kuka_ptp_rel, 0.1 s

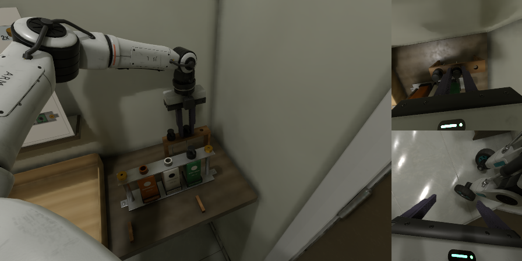R joints -48 5 27 59 -111 47 -16, -136 -317 484, 2 35 -94, 89 42 18, 128. L joints 105 41 -125 67 -69 72 74, 567 352 927, 0 0 -100, 82 -58 0, 30. Torso joints 392. Base. Head 32 40. Camera 142 45 1370, 65 41 -64, 53 -85 0

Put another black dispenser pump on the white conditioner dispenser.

L: PTP_REL {A1 0.91, A2 0.12, A3 0.23, A4 0.12, A5 0.14, A6 1.03, A7 0.00}
L: GRIP(0.1)
